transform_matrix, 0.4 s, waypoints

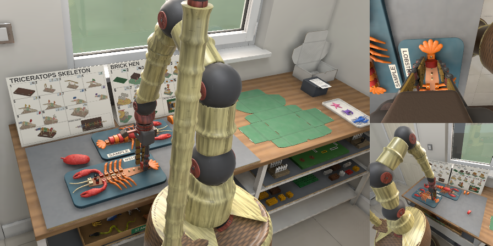R 438 -88 58, 0 0 -100, -97 25 0, 34. Base. Camera -407 604 1000, 56 -61 -56, -69 -72 9
matrix: -0.255 -0.967 0.000 0.438 -0.967 0.255 0.000 -0.088 0.000 0.000 -1.000 0.058; gripper: 0.034
base: 0.000 0.000 0.000

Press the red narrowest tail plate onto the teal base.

matrix: -0.253 -0.967 0.001 0.438 -0.967 0.253 -0.001 -0.088 0.001 -0.001 -1.000 0.050; gripper: 0.000
